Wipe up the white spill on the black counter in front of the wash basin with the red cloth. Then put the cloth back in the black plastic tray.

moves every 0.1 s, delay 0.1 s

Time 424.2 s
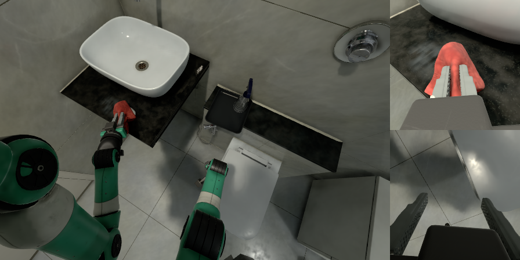C569 R526702267500600500550500413080e510598226 L422650328480547586597500523013e444617214

L498533499494500498500
L492525503495500499500
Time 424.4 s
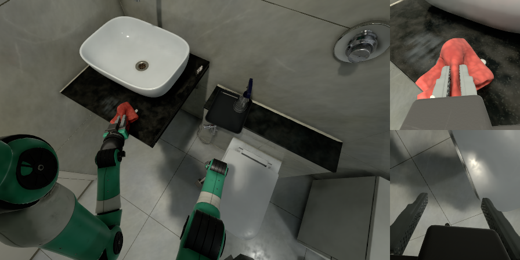C569 R526702267500600500550500413080e510598226 L422656328481550585597500522013e444618215

L484516507
L476510512
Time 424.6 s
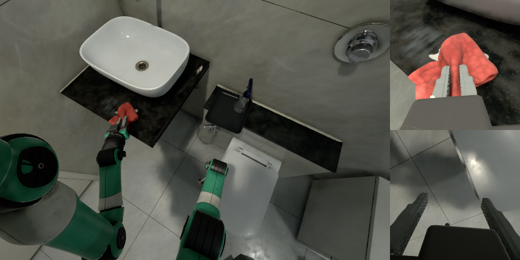C569 R526702267500600500550500413080e510598226 L420659329481551584598500522013e445619217

L470509515
L466508517
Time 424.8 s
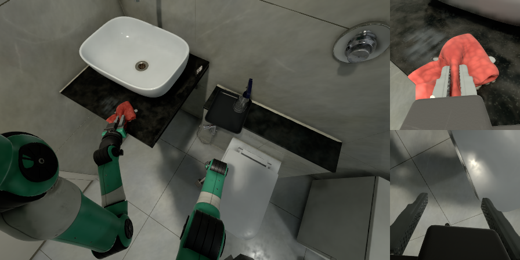C569 R526702267500600500550500413080e509598226 L417659331481551584598500522013e449620221

L467508518
L474508522
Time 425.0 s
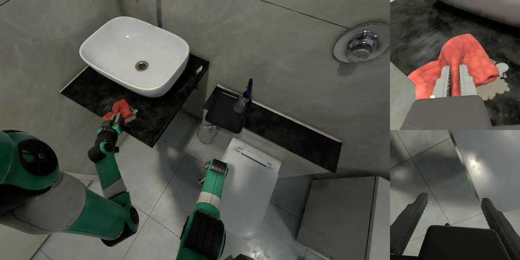C569 R526702267500600500550500413080e509598226 L411659334481551584598500522013e452622227

L485508527
L498508530
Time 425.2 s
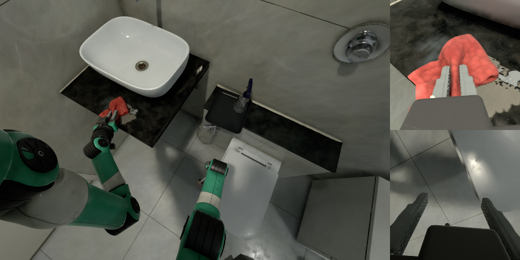C569 R526702267500600500550500413080e510598226 L407659338481551584598500522013e451625233

L510508531
L521508526
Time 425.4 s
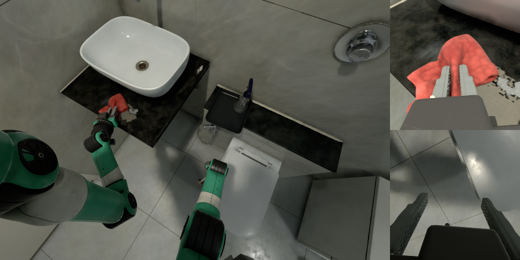C569 R526702267500600500550500413080e510598226 L407659343480551584597501522013e448626236

L530508518
L535508504
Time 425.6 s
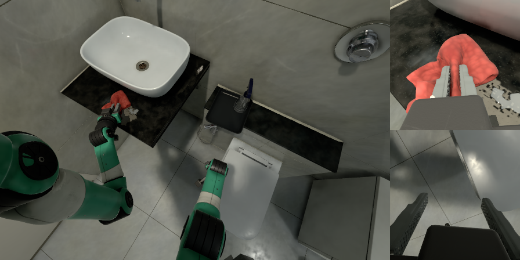C569 R526702267500600500550500413080e510598226 L410659348480551583597501523013e444627238

L537508492
L537508483
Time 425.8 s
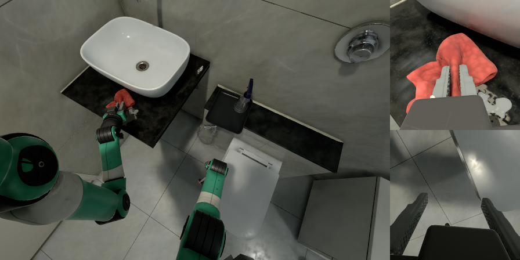C569 R526702267500600500550500413080e510598226 L417659348480551584597501523013e441627236

L536509478
L534509475
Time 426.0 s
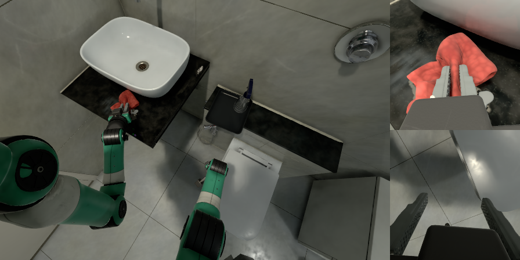C569 R526702267500600500550500413080e510598226 L422659346480551584597501522013e439626232

L529509473
L515508470
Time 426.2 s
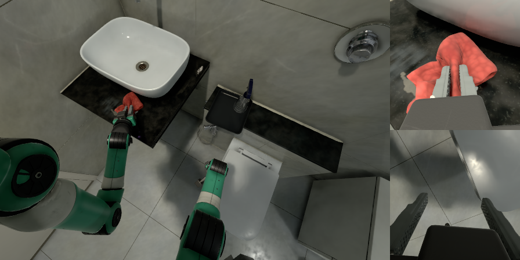C569 R526702267500600500550500413080e510598226 L426659343480551584597501522013e437625230

L499509469497500498500
L484509478
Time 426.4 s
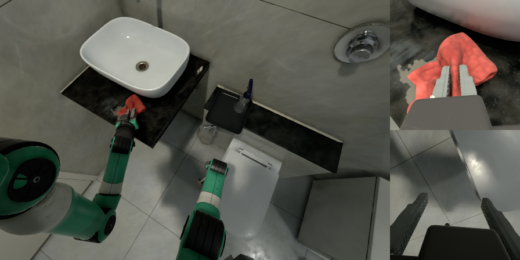C569 R526701267500600500550500413080e510598226 L429659339481550584598500522013e434624227

L473509490
L467508502
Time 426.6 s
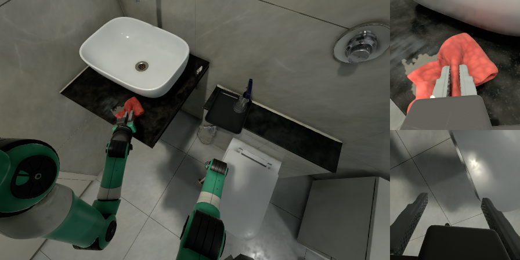C569 R526701267500600500550500413080e509598226 L425659336483551584598499521013e438622223

L463508510
L464507514
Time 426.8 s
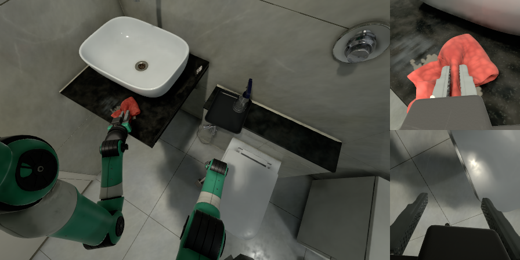C569 R526702267500600500550500413080e509598226 L421659337482551584598499521013e441623224

L466504514
L474493511499499501500
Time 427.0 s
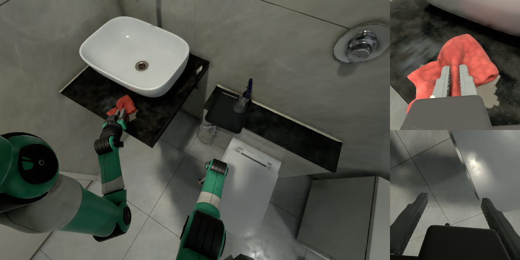C569 R526702267500600500550500413080e510598226 L415659340482551584598499521013e445624229

L481480508502499501500
L488464506505499502500
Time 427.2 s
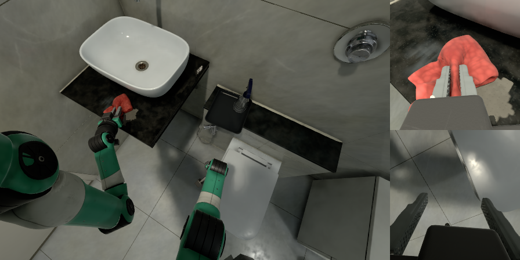C569 R526702267500600500550500413080e510598226 L411658342482552584598500521013e446625233

L493453504507499502500
L502455499507501502500
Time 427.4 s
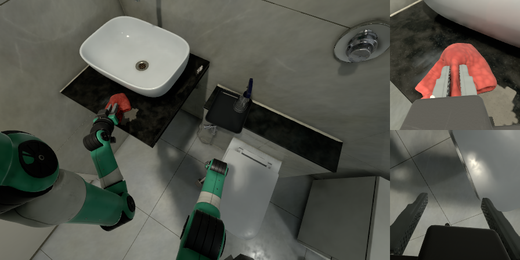C569 R526701267500600500550500413080e510598226 L409651343481549585598500522013e447626235

L513465493506503501500
L530481485505506501500
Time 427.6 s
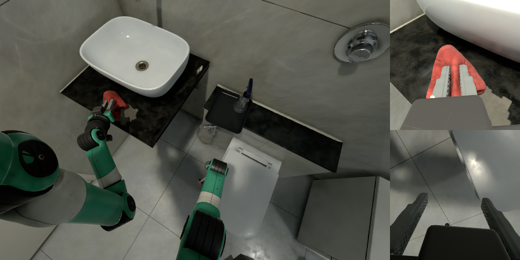C569 R526701267500600500550500413080e510598226 L410643343481545587598500521013e447626235

L545492478504509501500
L557496473504513501500
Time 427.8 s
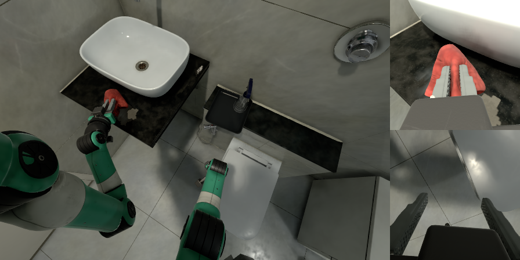C569 R526701267500600500550500413080e510598226 L415640340484543589598500517013e448625231

L563495471504517501500
L565493474504520500500
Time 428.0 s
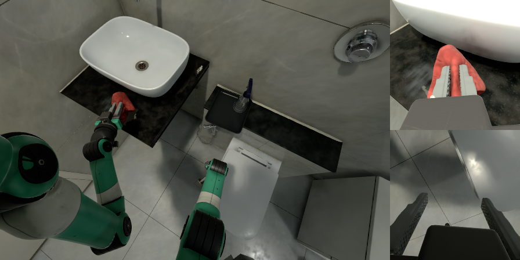C569 R526701267500600500550500413080e510598226 L425640335491541591600501510013e448621223

L566492477504523499500
L566492481503524499500
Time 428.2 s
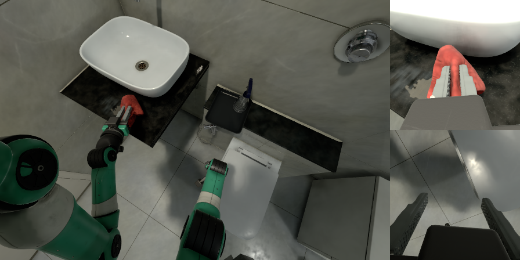C569 R526701267500600500550500413080e510598226 L436638330501539592600501498013e444617214

L566493483501525499500
L564496485499525499500
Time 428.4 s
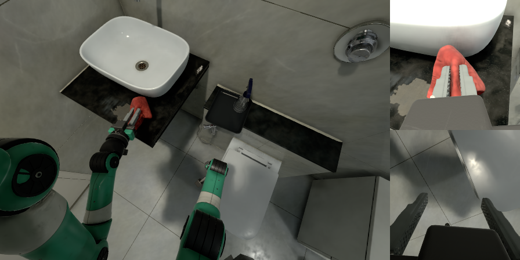C569 R526701267500600500550500413080e510598226 L447637327514537592599501484013e437614210

L563500485497525499500
L562505484495524501500
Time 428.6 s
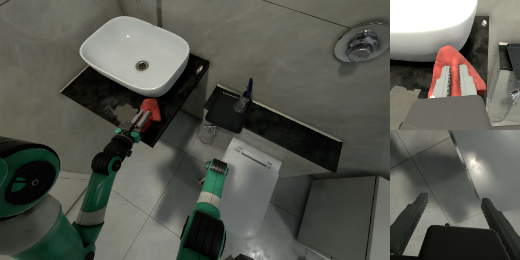C569 R526701267500600500550500413080e510598226 L458636324527538588596500470013e428613210

L559510481493523502500
L551514480491521505500
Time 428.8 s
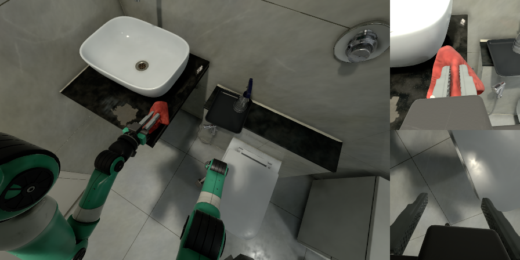C569 R526701267500600500550500413080e510598226 L468637322539541583591500458013e422615213

L541517479490518506500
L529515482492513506500
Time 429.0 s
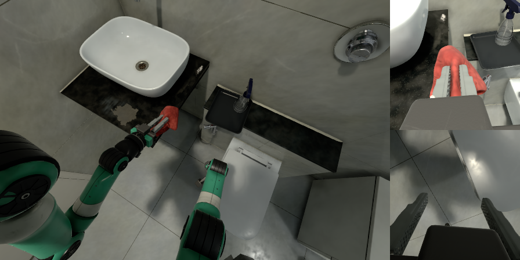C569 R526702267500600500550500413080e510598226 L476640318547546575585500447013e416616218

L518512486494509504500
L509507492497505503500
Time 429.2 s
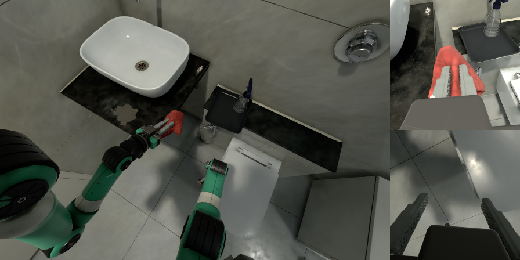C569 R526702267500600500550500413080e510598226 L481642315550551569581500441013e414618223

hold
hold
